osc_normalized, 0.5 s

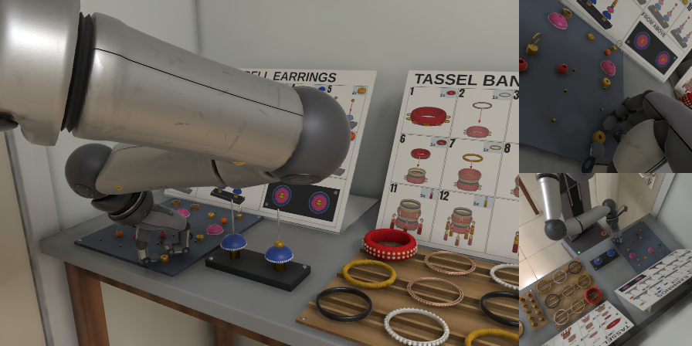R 408 -38 807, 6 12 -99, 88 -48 0, 10, tips 14 23 90, 15 56 92, 5 36 62, -8 34 55. Base. Camera -114 -461 1143, 86 42 -29, 43 -90 -3

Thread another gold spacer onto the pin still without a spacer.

[0.000, 0.001, -0.005, 0.000, 0.000, 0.000, 0.93, 0.001, 0.031, 0.000, -0.003, -0.027, 0.000, 0.000, 0.000, 0.000, 0.000, 0.000, 0.000, 0.000, 0.000, 0.000]
